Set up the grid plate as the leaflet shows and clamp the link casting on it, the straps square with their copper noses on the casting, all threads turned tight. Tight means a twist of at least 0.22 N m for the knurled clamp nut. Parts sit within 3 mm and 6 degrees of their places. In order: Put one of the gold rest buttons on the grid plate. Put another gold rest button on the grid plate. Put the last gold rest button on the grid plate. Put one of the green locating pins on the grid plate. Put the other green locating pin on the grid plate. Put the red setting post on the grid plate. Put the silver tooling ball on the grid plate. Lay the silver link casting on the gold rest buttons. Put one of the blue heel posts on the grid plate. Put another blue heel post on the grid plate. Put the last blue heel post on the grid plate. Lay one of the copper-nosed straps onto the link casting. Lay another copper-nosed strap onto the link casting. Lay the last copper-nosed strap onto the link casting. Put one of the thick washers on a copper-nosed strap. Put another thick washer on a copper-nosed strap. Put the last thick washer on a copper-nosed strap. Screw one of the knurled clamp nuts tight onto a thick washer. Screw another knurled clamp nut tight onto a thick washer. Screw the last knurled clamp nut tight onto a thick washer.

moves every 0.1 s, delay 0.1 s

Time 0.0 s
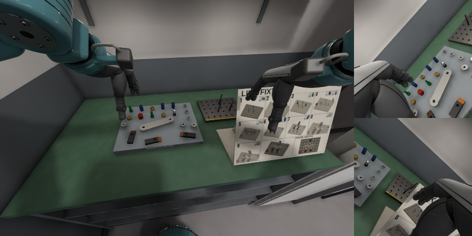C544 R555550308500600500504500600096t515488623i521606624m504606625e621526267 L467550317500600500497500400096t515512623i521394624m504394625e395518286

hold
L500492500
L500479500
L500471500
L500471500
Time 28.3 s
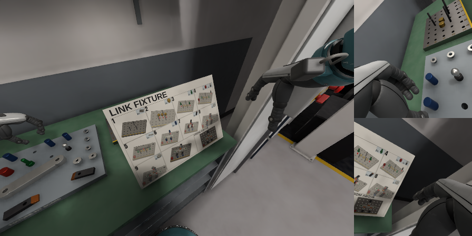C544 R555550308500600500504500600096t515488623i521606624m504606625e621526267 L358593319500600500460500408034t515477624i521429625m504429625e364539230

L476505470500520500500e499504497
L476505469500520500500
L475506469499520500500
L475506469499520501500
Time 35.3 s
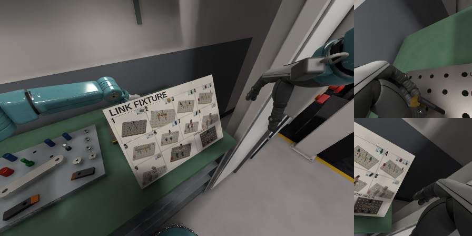C544 R555550308500600500504500600096t515488623i521606624m504606625e621526267 L449605369500600500478500402017t515469624i521436625m504439625e396543291

hold
L499502500
L498504500
L498506500
L499507500
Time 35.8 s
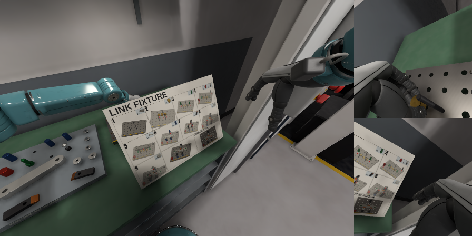C544 R555550308500600500504500600096t515488623i521606624m504606625e621526267 L448607369500600500478500402017t515469624i521436625m504439625e396544291

L500509500
L500511500
L500508500
hold
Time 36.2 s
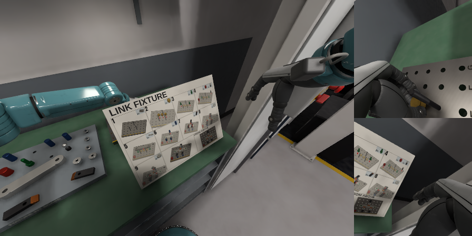C544 R555550308500600500504500600096t515488623i521606624m504606625e621526267 L448611369500600500478500402017t515469624i521437625m504439625e396546291

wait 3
Lt500495499i500503499m500502499
Lt500501500i500501500m500501500
Li500499500m500499500
Lt500501500i500498500m500498500
Lt500502500i500497500m500497500
Lt500503500i500497500m500497500
Lt500505500i500496500m500494500
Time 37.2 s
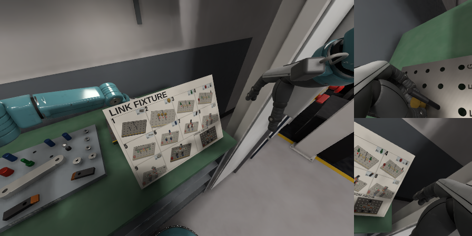C544 R555550308500600500504500600096t515488623i521606624m504606625e621526267 L448611369500600500478500402023t515472624i521433625m504436625e396546291

hold
hold
hold
L500493500
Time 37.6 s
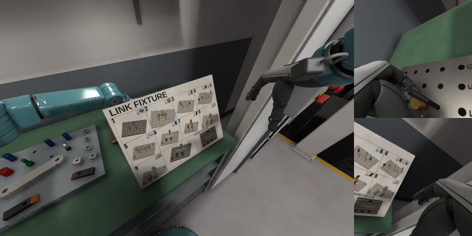C544 R555550308500600500504500600096t515488623i521606624m504606625e621526267 L448611369500600500478500402031t515476624i521430625m504431625e396546291

L500480500
L497467499500501500500
L491457496500503500500
L481457491500507500500m501499500
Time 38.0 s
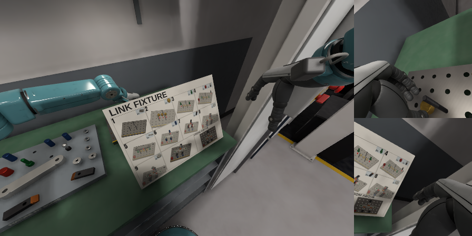C544 R555550308500600500504500600096t515488623i521606624m504606625e621526267 L446598369500600500476500403031t515476624i521430625m504431625e394541289

L468465486500512500500e475486478
L458478482500515500500e472491473
L453488479500517500500
L452495478499518500500
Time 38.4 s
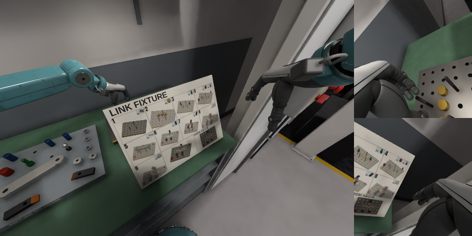C544 R555550308500600500504500600096t515488623i521606624m504606625e621526267 L433588363500600501460501408031t515476624i521430625m504430625e385537282

L451499477499518500500
L452500476500518500500
L452500474500518501500
L454500472499518501500
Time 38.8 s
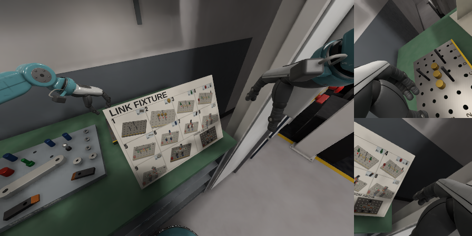C544 R555550308500600500504500600096t515488623i521606624m504606625e621526267 L413587353500600501438501422031t515476624i521430625m504430625e375540269

L456501470499518500500
L457501468500518500500
L458501466500517500500
L460500464499517501500
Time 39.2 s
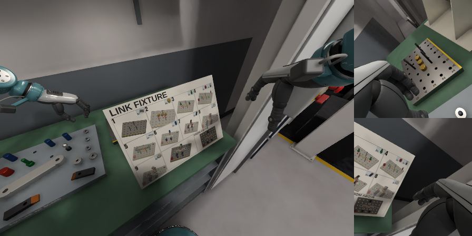C544 R555550308500600500504500600096t515488623i521606624m504606625e621526267 L392587338501600501418501443031t515476624i521430625m504430625e369541256

L461500462499517501500
L462500462499516501500
L463501461499516500500
L464502460499516500500
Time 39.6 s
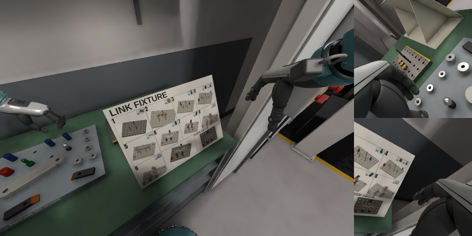C544 R555550308500600500504500600096t515488623i521606624m504606625e621526267 L375587322500600501407501464031t515476624i521430625m504430625e366541248

L464503460499516501500
L465509461499515501500
L468518464499514501500
L476524473499511501500
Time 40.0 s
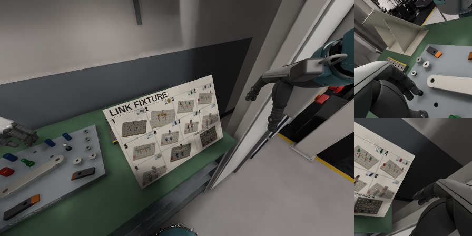C544 R555550308500600500504500600096t515488623i521606624m504606625e621526267 L361591306500600501401501485031t515476624i521430625m504430625e365541242

L487526486499506501500
L496521496
hold
L500502500
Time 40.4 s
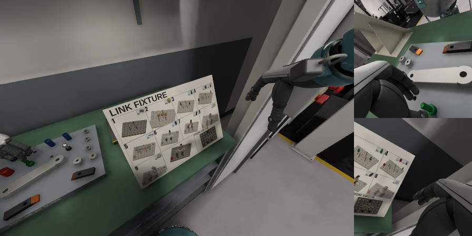C544 R555550308500600500504500600096t515488623i521606624m504606625e621526267 L357599302500600500400500491031t515476624i521430625m504430625e365542242

L500500500
hold
L501507500t500498500m500501500
L502519501t500494499i500503499m500502499
L502526500t500499500i500501500m500501500
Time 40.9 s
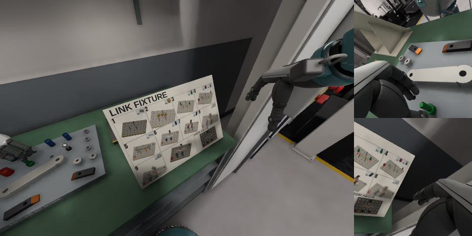C544 R555550308500600500504500600096t515488623i521606624m504606625e621526267 L358601302500600500400500490030t515475624i521430625m504430625e365543243

L500527500t500496499i500503500m500501500
L500520500t500501500i500498500m500499500
Lt500497500i500501500m500501500
Lt500502501i500499501
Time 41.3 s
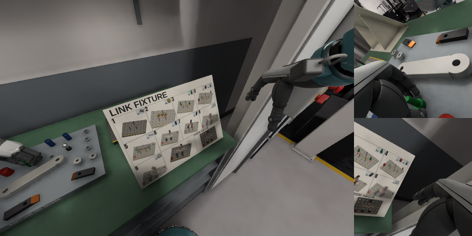C544 R555550308500600500504500600096t515488623i521606624m504606625e621526267 L358611302500600500400500491026t515473624i521432625m505431625e366545245

L500500500i500499500m500499500
Li500499500m499500500
Lt500495500i500505500m500504500
Li500503500
Li500504500m500504500
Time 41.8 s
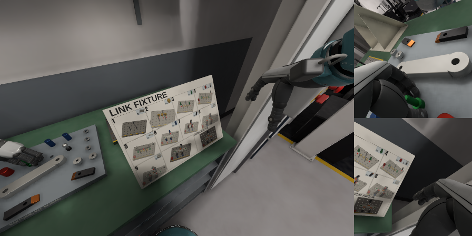C544 R555550308500600500504500600096t515488623i521606624m504606625e621526267 L358611302500600500400500491026t515473624i521432625m504432625e366545245

Lt500495500i500504500m500504500
Lt500495500m500504500
Lt500500499i500504500m500504500
Lt500500499i500499500m500505500
